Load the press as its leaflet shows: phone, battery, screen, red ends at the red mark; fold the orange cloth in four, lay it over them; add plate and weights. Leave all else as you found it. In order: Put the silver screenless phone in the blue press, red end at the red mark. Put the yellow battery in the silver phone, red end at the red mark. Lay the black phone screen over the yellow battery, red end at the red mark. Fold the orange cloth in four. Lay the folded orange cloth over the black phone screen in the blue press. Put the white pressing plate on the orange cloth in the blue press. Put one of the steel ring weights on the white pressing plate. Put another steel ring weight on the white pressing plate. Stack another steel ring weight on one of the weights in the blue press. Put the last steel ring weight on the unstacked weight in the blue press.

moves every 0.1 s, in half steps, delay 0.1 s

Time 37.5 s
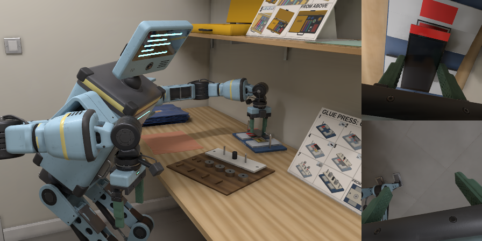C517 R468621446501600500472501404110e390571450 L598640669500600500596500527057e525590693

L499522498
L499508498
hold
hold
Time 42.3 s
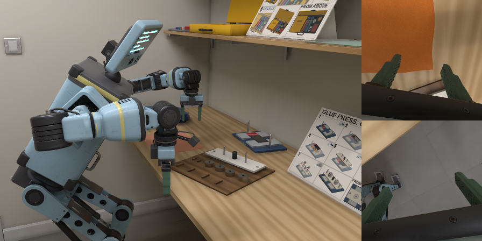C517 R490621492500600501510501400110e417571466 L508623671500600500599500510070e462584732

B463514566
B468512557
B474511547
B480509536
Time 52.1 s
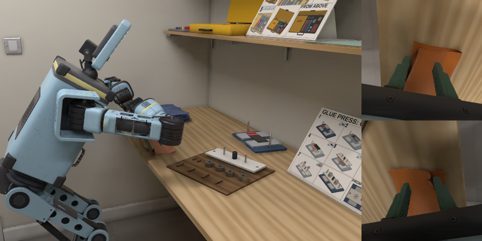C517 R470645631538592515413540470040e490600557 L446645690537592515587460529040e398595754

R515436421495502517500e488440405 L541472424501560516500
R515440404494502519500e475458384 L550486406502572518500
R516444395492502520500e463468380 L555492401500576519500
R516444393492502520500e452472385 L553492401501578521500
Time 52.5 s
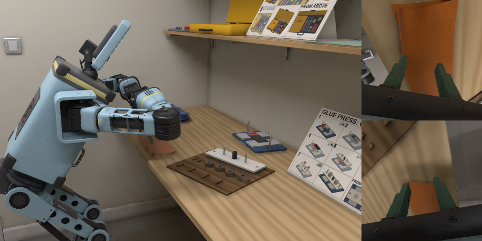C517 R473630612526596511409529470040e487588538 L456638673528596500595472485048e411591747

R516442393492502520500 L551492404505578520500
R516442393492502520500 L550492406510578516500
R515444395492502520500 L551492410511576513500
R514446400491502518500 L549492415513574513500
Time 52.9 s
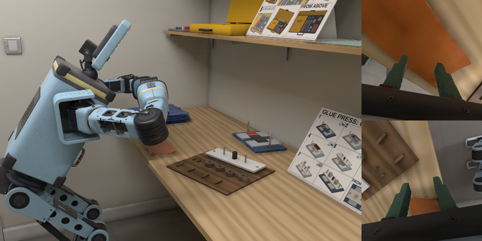C517 R477617590513599506406514470040e476583514 L467637652512599493574487434048e428588730

R514452413493502515500 L542494426512564511500
R511460427494502515500 L534494440510554509500
R509470446495502510500 L527494457506540506500
R506480462496500506500 L519496470505528502500
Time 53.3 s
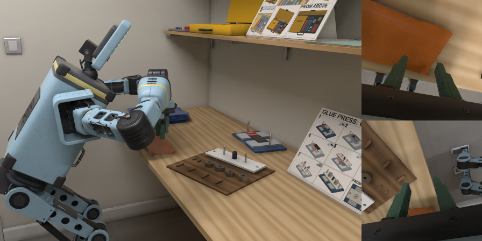C517 R479608572502600502404502471040e465582502 L475635637501600499538498407048e440586709

R504490482497500503500 L510500486503514501500
L502500495
R500500500
L500500500
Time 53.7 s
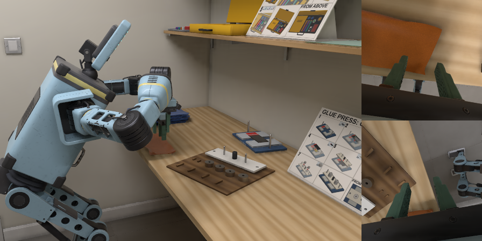C517 R480606569500600500404500471040e463582500 L477635634500600500529500404048e442585703

L502504499
L502526499
L503550497
L502564495
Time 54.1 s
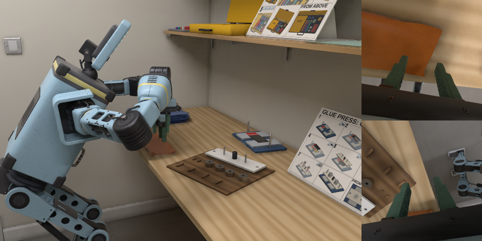C517 R480606568500600500404500471040e463582500 L477637634500600500529500404048e442586703

L504564492499500498500
L502552495
L501534497
L500522500
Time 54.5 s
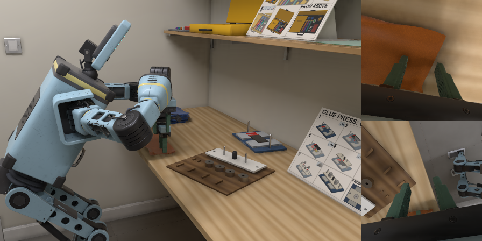C517 R480606569500600500404500471040e463582500 L478651633500600500529500404048e442593702

L500518500
L501512502
hold
hold
L498506507500500500484
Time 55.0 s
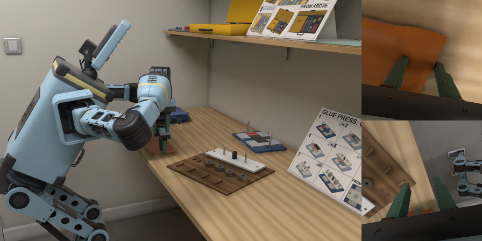C517 R480606569500600500404500471040e463582500 L478653633501600500529500404048e442595701

L496506514500500500468
L496504518
L493504517497500499490
L495506517497500499492
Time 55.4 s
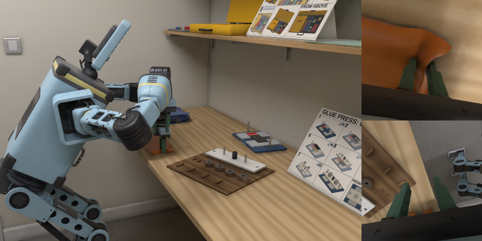C517 R480606569500600500404500471040e463582500 L477653635500600501529501404016e441595704

L495506517500500500492
L496506512501500502493
L498506507501500502494
L499506504500500500495
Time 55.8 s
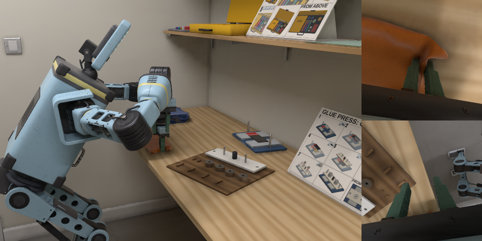C517 R480606569500600500404500471040e463582500 L476653638501600500529500404011e440595707

L499506503500500500495
hold
hold
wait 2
L496482512500500500500
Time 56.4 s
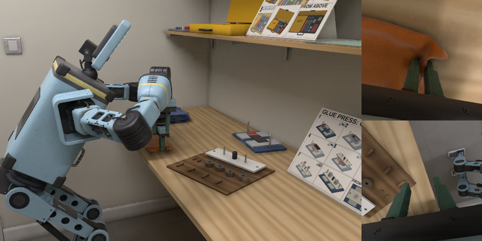C517 R480606568500600500404500471040e463582500 L476653638501600500529499404010e440595707

L494456519497500499500
L492436526496500499500
L490432531494500500500e483462542
L486436545491500499500
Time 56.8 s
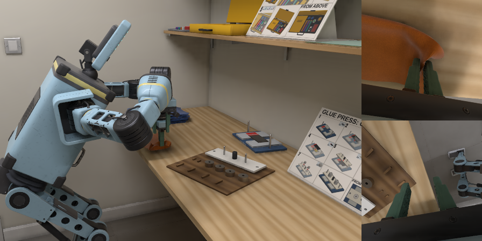C517 R480606569500600500404500471040e463582500 L475645641501600498529498404008e439591711

L480442560489500498500
L475458574486500496500
L474474585483500495500
L473494588484500497500
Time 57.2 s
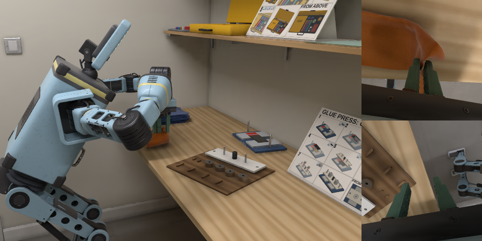C517 R480606569500600500404500471040e463581500 L471633654504599490529489405008e431586726

L474508585486500496500
L476520578488500496500
L478524571489500498500
L482526559491500499500
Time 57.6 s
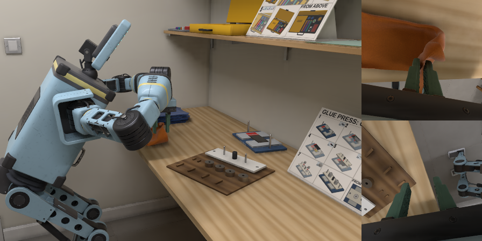C517 R480606569500600500404500471040e463581500 L466634672507597479529478407008e415591744

L487528547496500499500
L488530540497500499500
L490532537497500499500
L489536536497500499500e464508519
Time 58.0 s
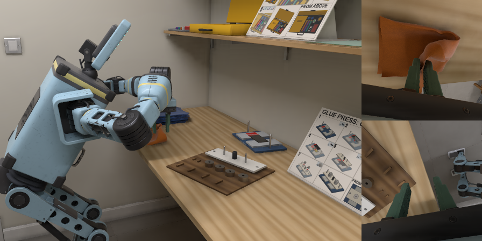C517 R480606569500600500404500471040e463581500 L463639683508596474528473408008e403596751

L488536534497500499500
L490530531497500499500
L492526526497500499532
L494514519
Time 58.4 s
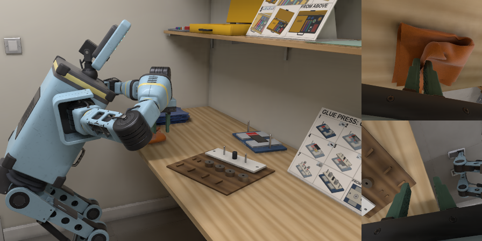C517 R480606569500600500404500471040e463581500 L460647690509596472528470409008e396598755

L494504515
L498498511
L498498511
L496498512
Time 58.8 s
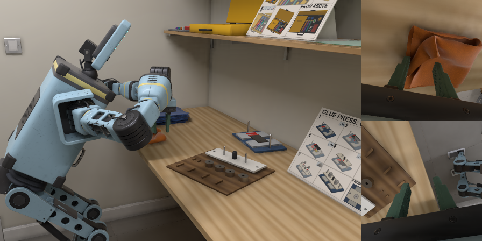C517 R480606569500600500404500471040e463581500 L459648693509595471528470409040e392599756

L496498512
hold
hold
hold
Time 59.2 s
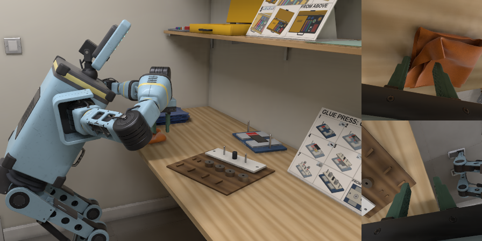C517 R480606569500600500404500471040e463581500 L458648696509595471528470409040e391598757

hold
L500476500
L501452496501500502516
L507444477508500504500
L514452455517500507500
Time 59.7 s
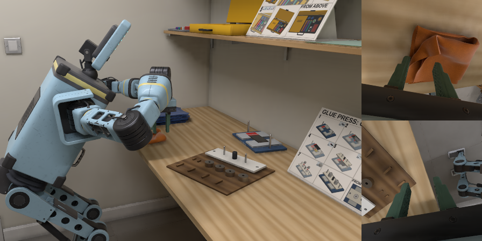C517 R480606569500600500404500471040e463581500 L459643695509595471528470409040e391597757

L523468431526500508500
L526484417533500510500e616464430
L523494420531500510500
L519494434526500508500
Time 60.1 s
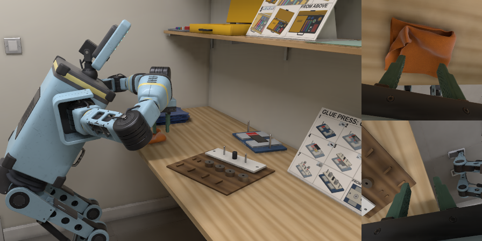C517 R480606569500600500404500471040e463582500 L463636682503599489529488405056e411590747

L513496453519500506500
L509498470512500504500
L506500485
hold
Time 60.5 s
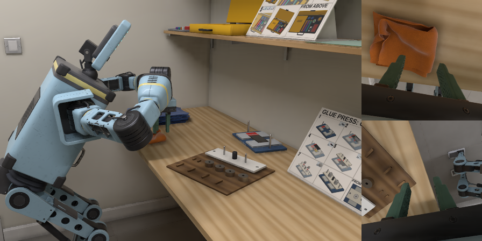C517 R480606569500600500404500471040e463582500 L466635671498600504529504405056e425586734

L500500500500500500500
hold
L500504500
L501526502500496500500
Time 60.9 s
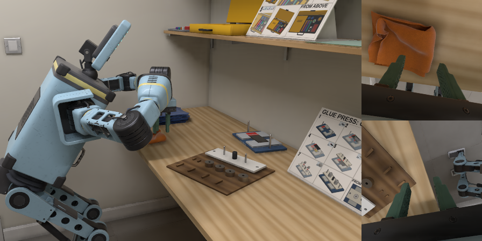C517 R480606569500600500404500471040e463582500 L466635671498600505529505405056e426586733

L503550501502492499500
L504562501502490499500
L503562501500492500500
L503548501500494500500
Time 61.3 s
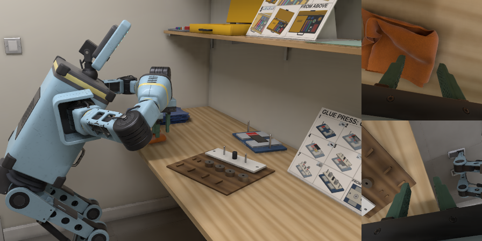C517 R480606569500600500404500471040e463582500 L467645671498600505535506406056e426591733

L501534502
L500522500
L500518500
L500510500
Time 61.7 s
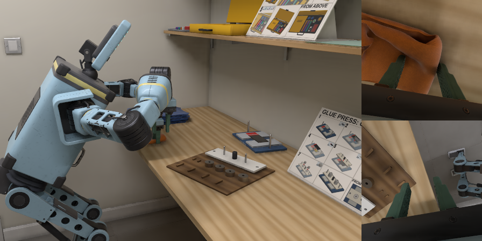C517 R480606569500600500404500471040e463582500 L467652671498600505537506407056e426595733

L500504500500498500500
hold
L500504500500500500500
hold
L501504502500500500482
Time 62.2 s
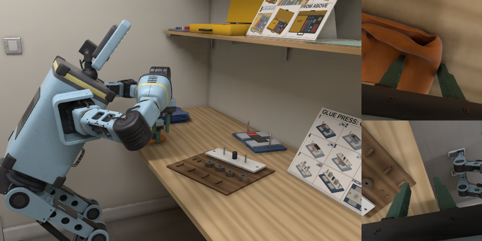C517 R480606569500600500404500471040e463582500 L467653671498600505537505407056e425596733

L499504509
L495504517500500500465
L492504520
L492506520500500500490
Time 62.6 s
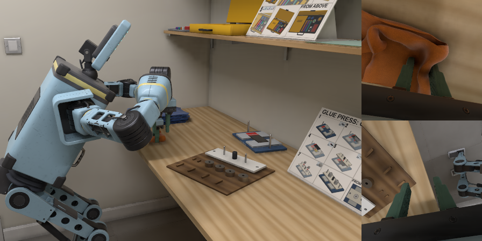C517 R480606569500600500404500471040e463582500 L466652673498600505537506407020e424595734

L492506520500500500490
L492506520500500500492
L494506515501500502494
L496506508501500502494
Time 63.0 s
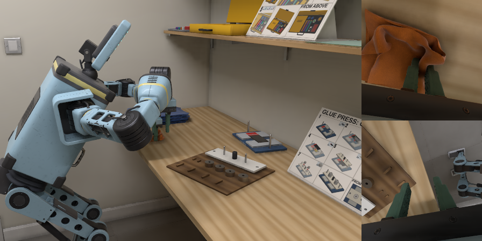C517 R480606568500600500404500471040e463582500 L465652676499600505537505407012e422595737

L498506505501500502495
L499506503500500500495
L499506503500500500495
hold
L499502503
L499480503e502482499
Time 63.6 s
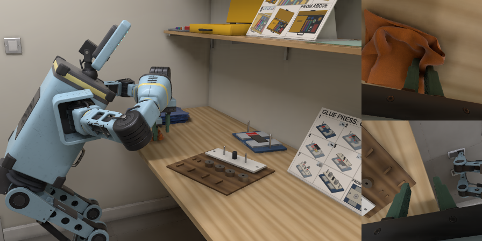C517 R480606568500600500404500471040e463582500 L465652677499600505537505407010e421595738

L499452503
L500428500
L499418498
L501416497
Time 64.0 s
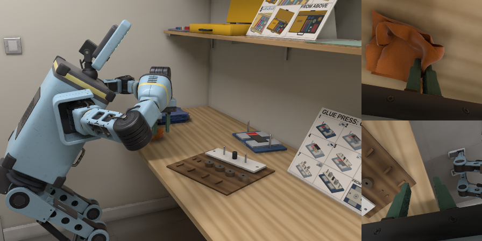C517 R480606569500600500404500471040e463582500 L465644677498600505537505407005e421590738

L500416500500500500490
L500416506
L497418516e489438504
L490426539496500501500e464436523
